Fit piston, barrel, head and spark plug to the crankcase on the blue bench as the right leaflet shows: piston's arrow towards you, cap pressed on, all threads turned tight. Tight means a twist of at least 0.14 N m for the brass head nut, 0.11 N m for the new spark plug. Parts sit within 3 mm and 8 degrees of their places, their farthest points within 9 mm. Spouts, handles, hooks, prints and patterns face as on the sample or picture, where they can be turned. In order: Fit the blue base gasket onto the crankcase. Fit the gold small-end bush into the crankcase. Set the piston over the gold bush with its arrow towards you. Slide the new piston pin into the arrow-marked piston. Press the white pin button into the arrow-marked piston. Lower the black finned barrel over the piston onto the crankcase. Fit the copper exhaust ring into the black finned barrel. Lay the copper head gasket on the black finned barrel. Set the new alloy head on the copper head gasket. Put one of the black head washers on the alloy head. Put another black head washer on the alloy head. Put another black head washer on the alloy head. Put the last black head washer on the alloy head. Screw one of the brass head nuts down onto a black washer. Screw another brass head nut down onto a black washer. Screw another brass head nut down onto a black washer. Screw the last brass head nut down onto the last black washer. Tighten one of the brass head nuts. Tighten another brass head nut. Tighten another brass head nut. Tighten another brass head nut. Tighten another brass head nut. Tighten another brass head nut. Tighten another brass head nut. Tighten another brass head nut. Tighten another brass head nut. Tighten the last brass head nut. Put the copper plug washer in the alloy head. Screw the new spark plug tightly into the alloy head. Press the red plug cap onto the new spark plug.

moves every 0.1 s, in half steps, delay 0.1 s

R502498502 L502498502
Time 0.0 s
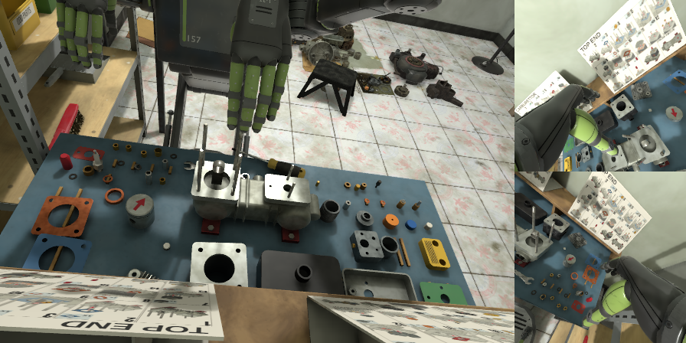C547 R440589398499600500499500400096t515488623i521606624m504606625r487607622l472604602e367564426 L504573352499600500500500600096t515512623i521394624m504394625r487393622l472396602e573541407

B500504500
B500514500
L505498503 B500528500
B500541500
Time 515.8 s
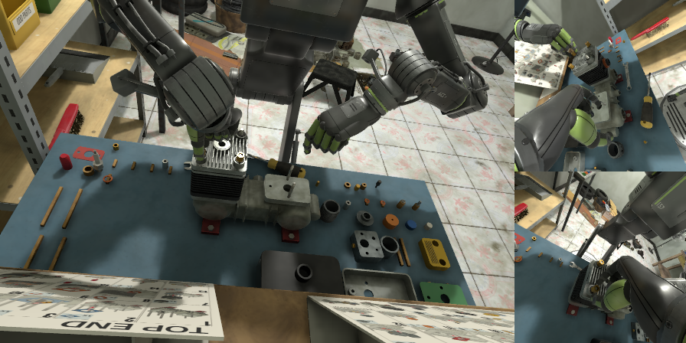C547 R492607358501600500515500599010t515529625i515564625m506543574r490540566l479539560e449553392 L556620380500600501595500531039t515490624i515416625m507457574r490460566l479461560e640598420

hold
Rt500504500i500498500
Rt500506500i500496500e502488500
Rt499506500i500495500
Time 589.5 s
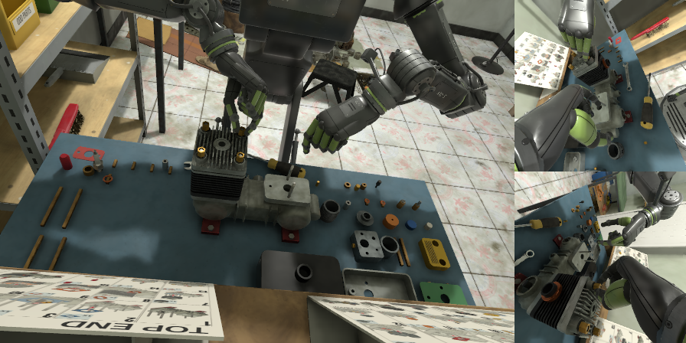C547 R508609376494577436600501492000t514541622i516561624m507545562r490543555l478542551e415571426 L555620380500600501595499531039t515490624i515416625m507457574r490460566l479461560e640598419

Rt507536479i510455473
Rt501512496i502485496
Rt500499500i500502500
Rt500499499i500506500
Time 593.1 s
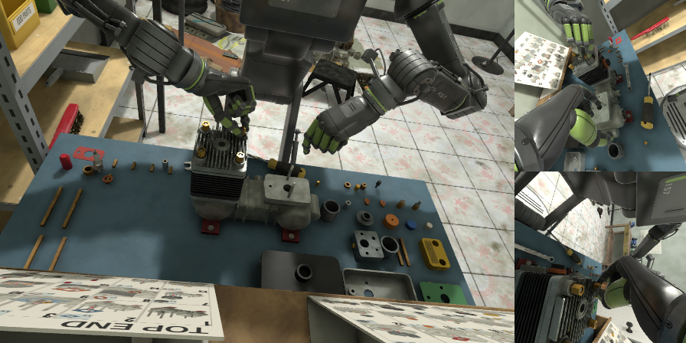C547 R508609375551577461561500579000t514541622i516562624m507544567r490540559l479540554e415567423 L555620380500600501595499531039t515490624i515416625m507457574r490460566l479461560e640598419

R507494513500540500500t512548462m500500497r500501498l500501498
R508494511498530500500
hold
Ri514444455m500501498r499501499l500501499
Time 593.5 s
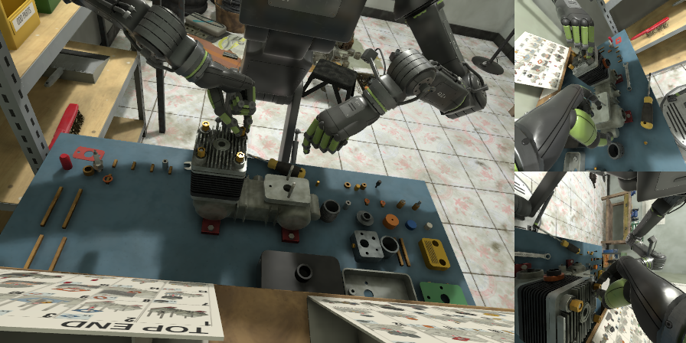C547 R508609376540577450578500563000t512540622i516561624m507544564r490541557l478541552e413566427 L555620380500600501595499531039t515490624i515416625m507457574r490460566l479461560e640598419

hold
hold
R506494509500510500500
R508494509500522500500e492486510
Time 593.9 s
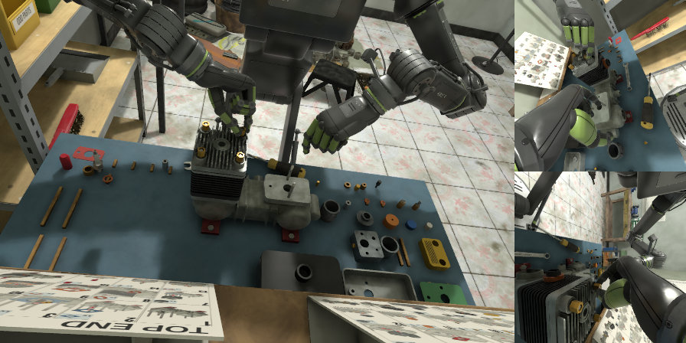C547 R508609376539577450579500562000t513541622i516561624m507545562r490542556l478542551e413566428 L555620380500600501595499531039t515490624i515416625m507457574r490460566l479461560e640598419

R508494509498522500500
hold
hold
R505494507500504500500
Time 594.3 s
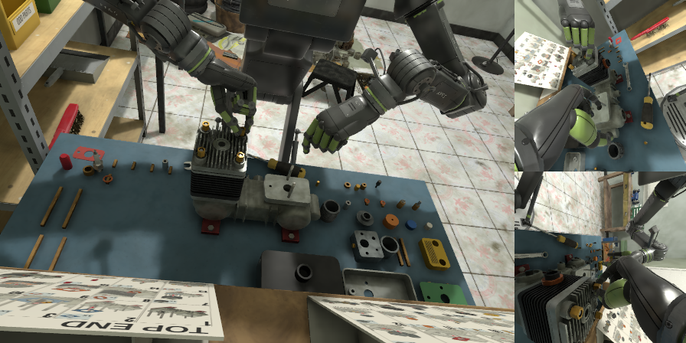C547 R508609376533577445585500552000t512541622i516561624m507545562r490542556l478542551e412564429 L555620380500600501595499531039t515490624i515416625m507457574r490460566l479461560e640598420

R508494509500514500500t514549461r500501499
R508494509498522500500
R508494509498516500500
hold
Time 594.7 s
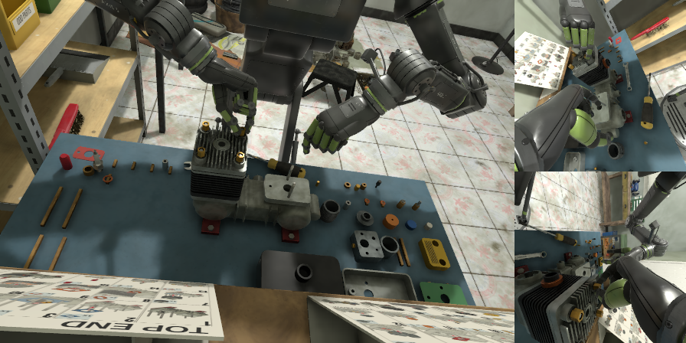C547 R508609376527577442590500543000t513541622i516561624m507545562r490543556l478542551e411563430 L555620380500600501595499531039t515490624i515416625m507457574r490460566l479461560e640598420

hold
R507494507500512500500
R508494509500522500500
R508494509498516500500
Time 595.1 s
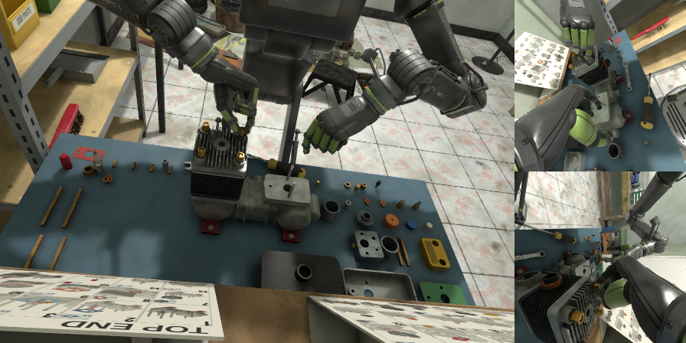C547 R508609376523577441593500537000t513541622i516561624m507545562r490543556l478542551e411563430 L555620380500600501595499531039t515490624i515416625m507457574r490460566l479461560e640598420

R507494507
hold
hold
R507494507500512500500t514549461i515445456
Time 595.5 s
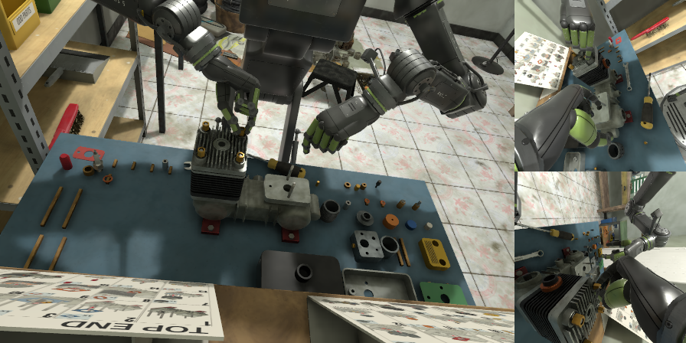C547 R508609376521577439595500533000t513541623i516561624m507545562r490543556l478542551e411563430 L555620380500600501595499531039t515490624i515416625m507457574r490460566l479461560e640598420

R510496508500522500500
R510496508498526500500
R510494508500524500500
R512496522502514500500t509544463i514446457
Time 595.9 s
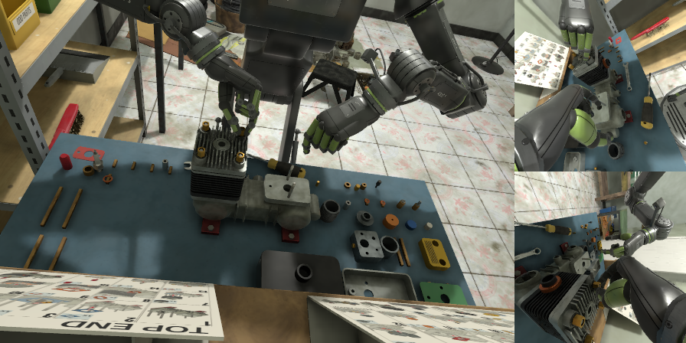C547 R508609373510576436599501517000t516548620i516559624m507545562r490543556l478542551e412565429 L555620380500600501595499531039t515490624i515416625m507457574r490460566l479461560e640598420

Rt510534470i513451459
Rt512530473m500500501
Rt512527476
Ri511457464
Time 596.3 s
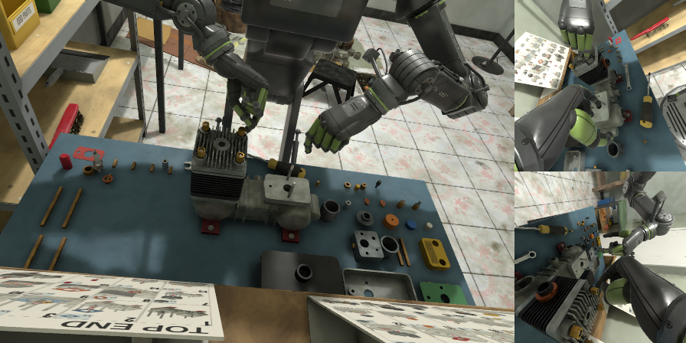C547 R511608377508576436599501514000t510559614i518550621m506546561r490543556l478542551e412566429 L556620381500600500595500531039t515490624i515416625m507457574r490460566l479461560e640598420

Rt505484511i497513505m500497513r500498510l501497508
Rt507499503i501492497m500497511r500498509l501498507
Rt511522485i506473481m500498507r500499504l501499503
Rt506474506i498511502m500501505r500500502l500500502
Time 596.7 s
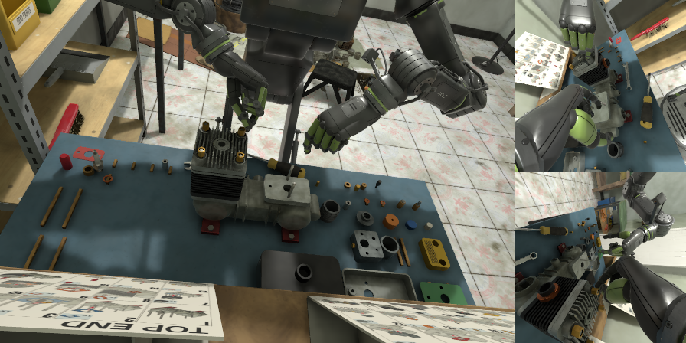C547 R510608377509576436599500514000t509556618i518553623m506544566r490541564l479539558e412566429 L556620380500600501595500531039t515490624i515416625m507457574r490460566l479461560e640598419

Rr500500502
R491498498
R497498505t507478505i498505501m500500502
R498496509504496499500t508480504m500500502r500500501
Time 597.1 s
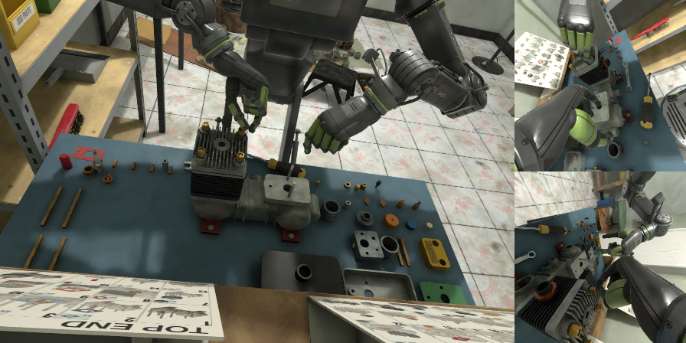C547 R510608376508576436599501513001t510538622i516563625m506545571r490541565l478539559e412566429 L556620380500600501595500531039t515490624i515416625m507457574r490460566l479461560e640598419

R499494506510480498500t507488502
R494492499514468497500t501499500m500499501
R493492493517462495500t498504500m500499501
R494496491522456496500t498506499e510510480
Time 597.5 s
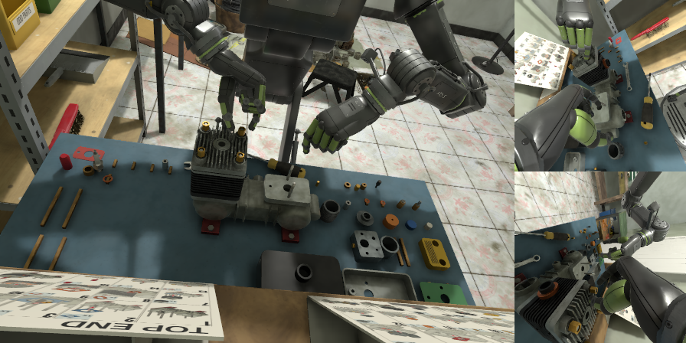C547 R509607377519581445595498530015t517524625i515564625m506544573r490540566l478539559e412562429 L555620380500600501595499531039t515490624i515416625m507457574r490460566l479461560e640598419

R496496493522452496500m500500501
R500502498515466495500
R502508502506486497500
R501508504
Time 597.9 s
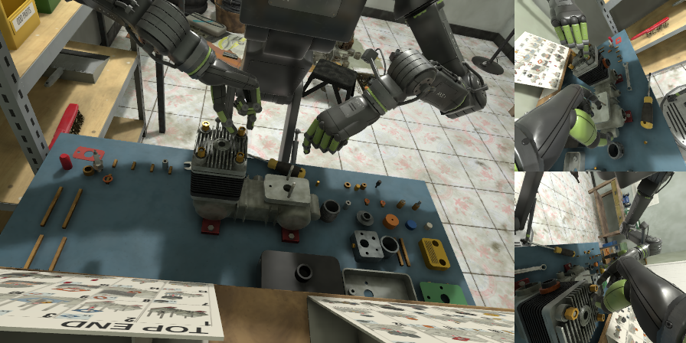C547 R509608376535586463583489554010t516529624i515564625m506544574r490540566l478539559e415566424 L555620380500600501595499531039t515490624i515416625m507457574r490460566l479461560e640598419

R501502506
hold
hold
Rt500503500i500496500
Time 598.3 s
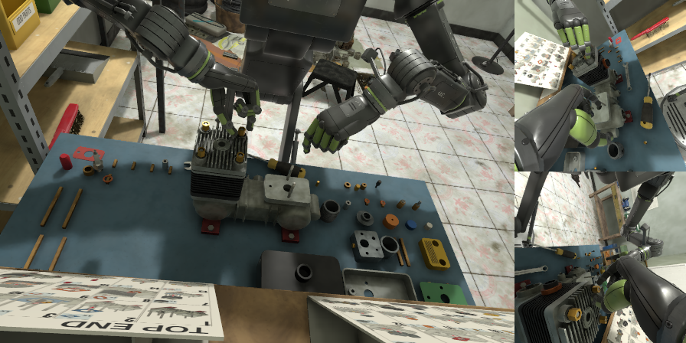C547 R509608376535586463583489555010t515529624i515564625m507544574r490540566l478539559e415566424 L555620381500600501595499531039t515490624i515416625m507457574r490460566l479461560e640598419

hold
Rt500503500i500495500
Rt500503500i500495500
Rt500503500i500495500
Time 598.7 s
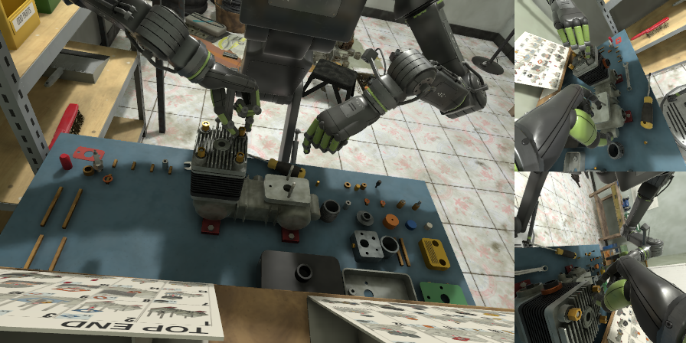C547 R509608376535586463583489555004t515532624i516559626m507544574r490540566l478539559e415566424 L555620380500600501595499531039t515490624i515416625m507457574r490460566l479461560e640598419

Rt500503501i501494500
Rt500504501i501494500
Rt500505500i501494499
Rt500507499i500497499
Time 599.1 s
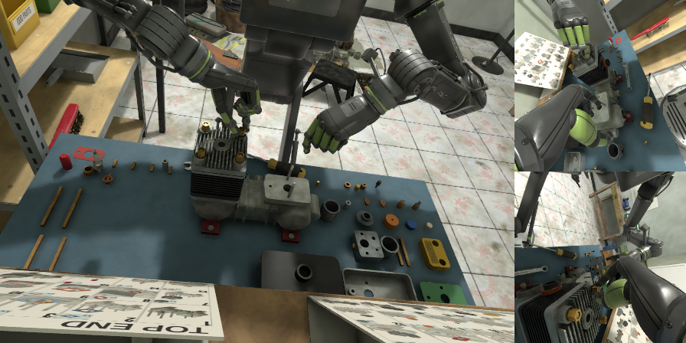C547 R509608377535586463583489555000t515535625i516555627m506544574r490540566l478539559e415566424 L555620381500600501595499531039t515490624i515416625m507457574r490460566l479461560e640598419

R502500500500502502500t500503499i500496499
R502500500500514502500t503525490i505473488m500499498r500500498l500500499
R502500502498528500500t507544473i511453468m500500497r500500497l501500497
R502498502498534500500t511554456i515446448m500500497r500500497
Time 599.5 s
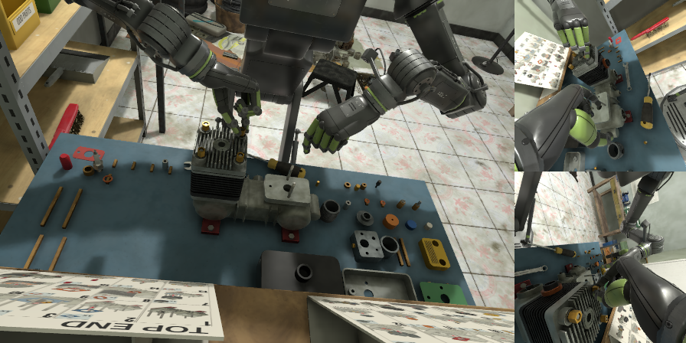C547 R509609376530586460589490545000t513539624i516553626m506544573r490541564l479539558e414565425 L555620380500600501595499531039t515490624i515416625m507457574r490460566l479461560e640598419

R502498502500534500500i515446448m500500497r500500497l501501497
R503496504500532500500i515444447m500500497r500500497
R505496505500530500500t515549459i515443448m500500497r500500497l500500498
R498498502498520502500t514532472i514446450m500501498r500500497l500500498
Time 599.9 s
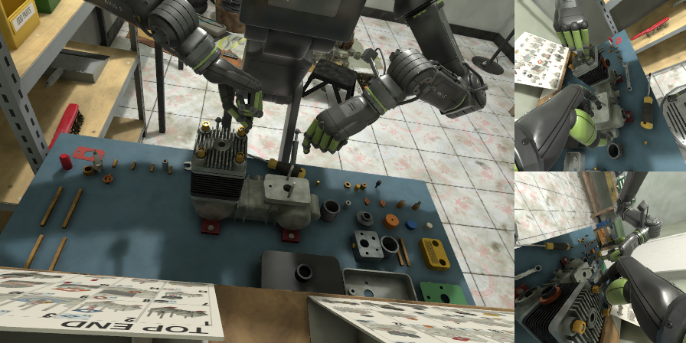C547 R511609377520587454597490523000t509559614i518549624m506547568r490540561l479540555e412564427 L556620380500600501595500531039t515490624i515416625m507457574r490460566l479461560e640598419

R491498498498508500500t514530474i513450454m500500498l500500498
Rm500500498r500501497l500501498
Rl500501498
Rt514530475i511453458m500499500
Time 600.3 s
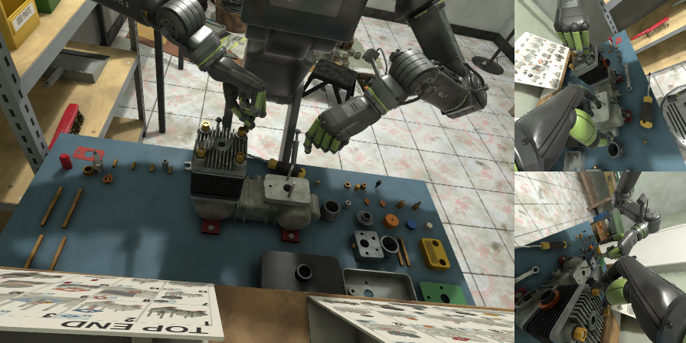C547 R511609377519586453598489519000t509559614i518549624m506550567r490541557l479541552e412564428 L556620381500600501595500531039t515490624i515416625m507457574r490460566l479461560e640598419

Rt511519487i508461472r500500501l500500501
Rt507493503i502488493m500496503r500498503l501498503
Rt504472510i499513501m500494506r500499506l500499505
Rt504472508i498518501l500499504
Ri499517502r500500503
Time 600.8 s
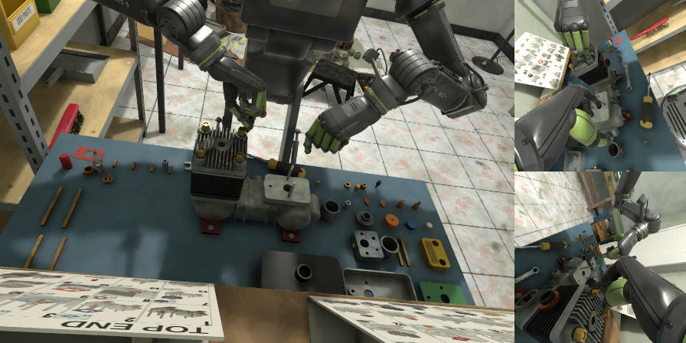C547 R511608377519586453598489519000t508551618i517554624m506545572r490540562l479539556e412564428 L556620381500600501595500531039t515490624i515416625m507457574r490460566l479461560e640598419

R490502502t507476506m500499501r500500502l500500502
R489482498500492500500t509478506i500502501r500500502
R488458492498482498500t506490502i500499500r500500502l500500502
R480450482495470497500t500501500i499498500
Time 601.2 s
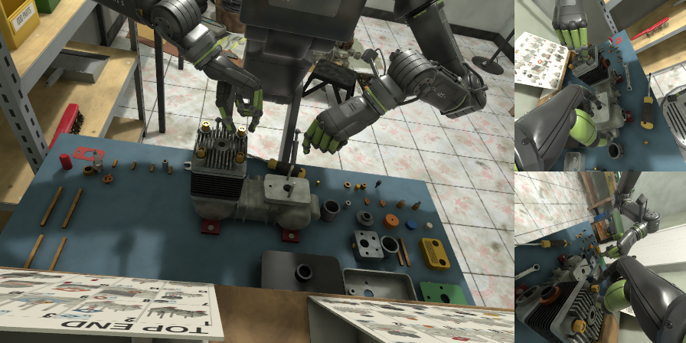C547 R508605375521586453597490523016t516524625i516567626m506543574r490540565l478539558e412562429 L555620380500600501595499531039t515490624i515416625m507457574r490460566l479461560e640598419

R470456473493458495500t498506499i499499500
R460470463491452496500e507500484
R453484458491448494500
R453498456491448494500
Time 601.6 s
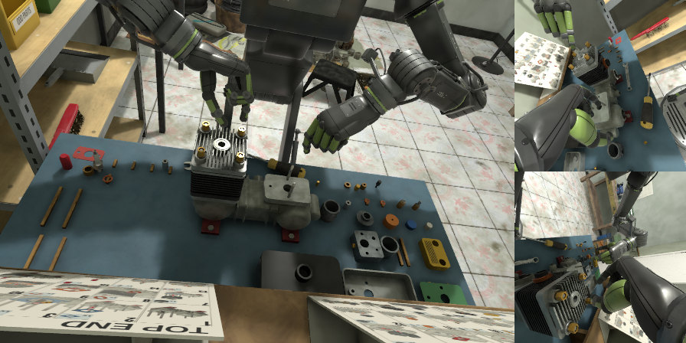C547 R502597369538582458584489553011t515528624i516566626m506543574r490540566l478539559e413563426 L555620380500600501595499531039t515490624i515416625m507457574r490460566l479461560e640598419

R457512459491450494500
R465520468493454493500
R473526477493460495500
R480526483494470499500
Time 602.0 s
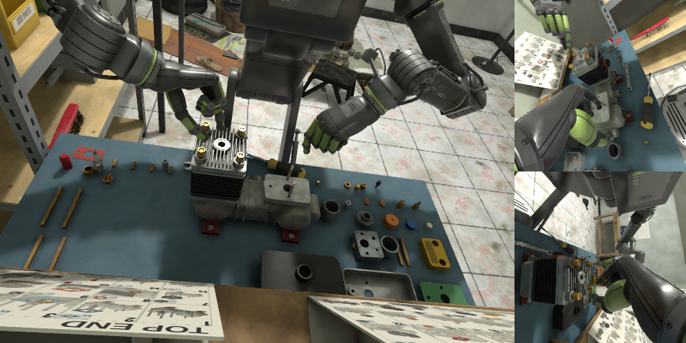C547 R494599361555577469562487578011t515529624i516566626m506543574r490540566l478539559e418566419 L555620380500600501595499531039t515490624i515416625m507457574r490460566l479461560e640598419

R488520490496480501500
R493510497498490500500
Rt500501500
hold
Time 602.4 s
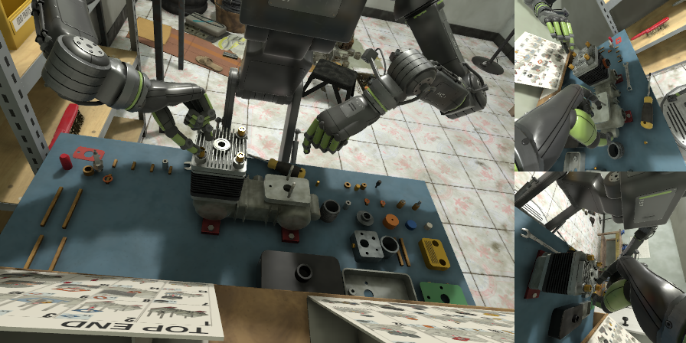C547 R491603358561575476548489587011t515529624i516566626m506543574r490540566l478539559e423569414 L555620380500600501595499531039t515490624i515416625m507457574r490460566l479461560e640598419

hold
R502500502
R502502500500498502500
R500508502
R500514502
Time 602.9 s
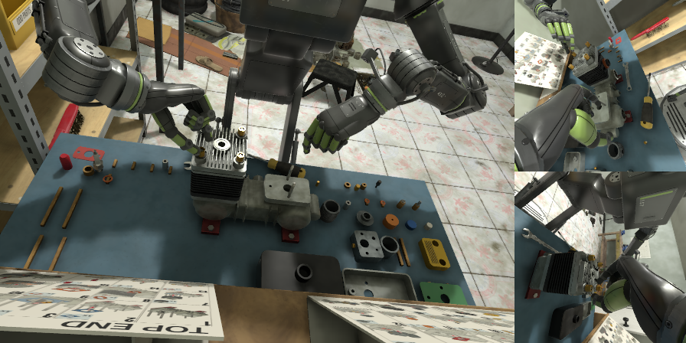C547 R491604358561576477547489588010t515529624i516566626m506543574r490540566l478539559e423569413 L555620380500600501595499531039t515490624i515416625m507457574r490460566l479461560e640598419

R500518502
R500516502e502502500
R500508502e502498498
Re502498498
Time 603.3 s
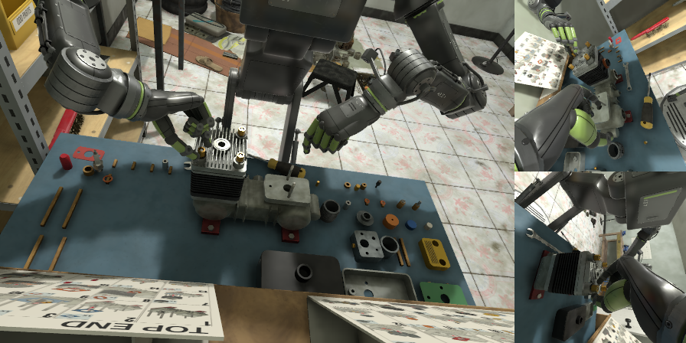C547 R491608358561576477547489588010t515529624i516566626m506543574r490540566l478539559e423570413 L555620380500600501595499531039t515490624i515416625m507457574r490460566l479461560e640598419

hold
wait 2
Rt500504500i500496500
hold
Rt500504500i500495500
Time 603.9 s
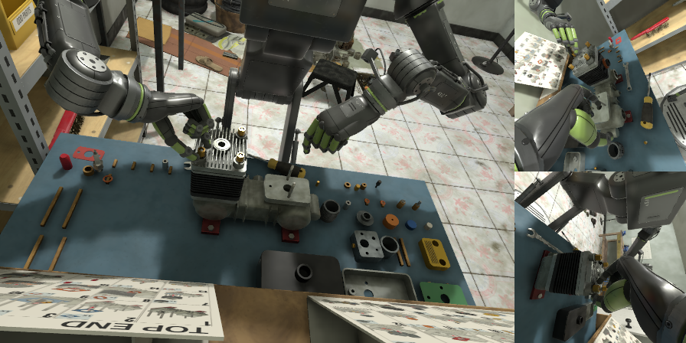C547 R491608358561576477547489588007t515531624i516564626m506543574r490540566l478539559e423570413 L555620380500600501595499531039t515490624i515416625m507457574r490460566l479461560e640598419

Rt500504500i500495500
Rt500504500i500495500
Rt500504500i500498500
Rt502522491i504477490m500500499r500501499l501500499
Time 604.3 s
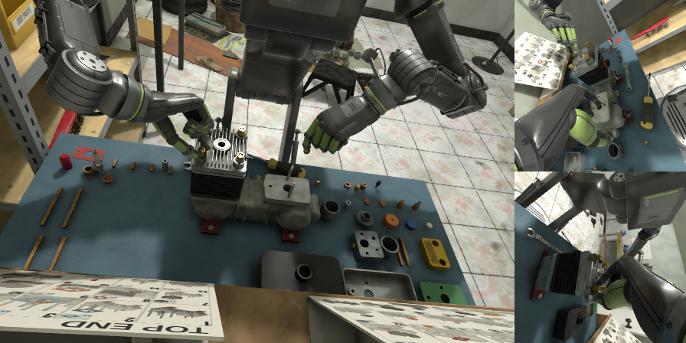C547 R491608358561576477547489588002t515535625i515560626m506543574r490540566l478539559e423570413 L555620380500600501595499531039t515490624i515416625m507457574r490460566l479461560e640598419

Rt506542475i509458472m500500497r500500497l501500497
Rt510553457i513449453
R501498504500502500500t510552458i512449454m500500497r500500497l501500497
R504498507500518498500t510551459m500500497r500500497
R507494513500536498500t511547463i514445455m500500497r500500497l500500498
